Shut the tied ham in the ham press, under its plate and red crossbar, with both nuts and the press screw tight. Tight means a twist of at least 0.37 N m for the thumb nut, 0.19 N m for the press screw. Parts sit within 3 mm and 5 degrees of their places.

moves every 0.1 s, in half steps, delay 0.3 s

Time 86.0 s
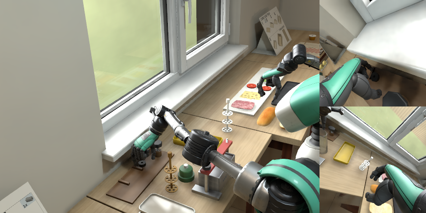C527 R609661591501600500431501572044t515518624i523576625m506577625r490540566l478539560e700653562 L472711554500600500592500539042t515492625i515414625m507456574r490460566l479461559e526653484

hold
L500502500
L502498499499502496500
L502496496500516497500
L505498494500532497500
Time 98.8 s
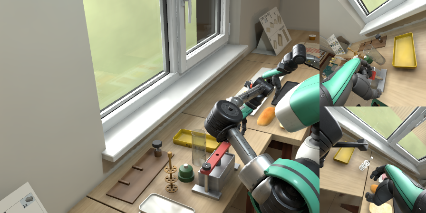C527 R608661591501600500431501572044t515518624i523576625m506577625r490540566l478539560e700653562 L566686557500600499598500518044t515491624i514408625m507456574r490460566l479461559e544632490

L475498449i496502500
L450500469i497498500
L432502502i499496500
L428504523i500493500
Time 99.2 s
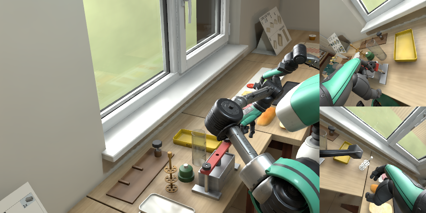C527 R609661591500600500431501572044t515518624i523576625m506577625r490540566l478539560e700653562 L571686549500600500599500516038t515491624i516420625m507456574r490460566l479461559e544630489

L452504522i500494500
L483500507i501498500
hold
hold
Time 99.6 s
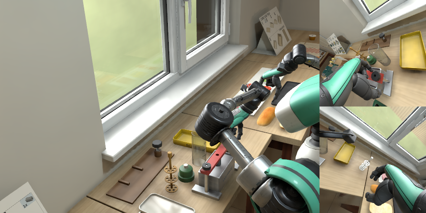C527 R608661590501600500431501572044t515518624i523576625m506577625r490540566l478539560e700653562 L558686549501600499598499517039t515491624i514417625m507456574r490460566l479461559e536631485

hold
hold
L522500526
L545498549
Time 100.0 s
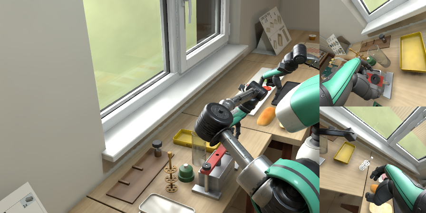C527 R609661590500600500431501572044t515518624i523576625m506577625r490540566l478539560e700653562 L558686550500600500598500517040t515491624i515416625m507456574r490460566l479461559e536631484

L561498540
L560498511
L547498480e519492506
L532498459
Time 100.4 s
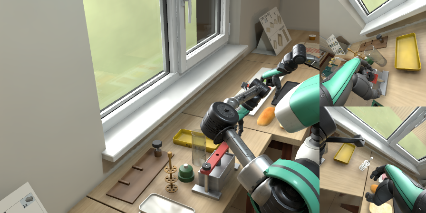C527 R609661590501600500431501572044t515518624i523576625m506577625r490540566l478539560e700653562 L563686556501600499598500517040t515491624i515416625m507456574r490460566l479461559e541632488

L508500447
L482500449
L459500468i497496500
L448500493i498494500
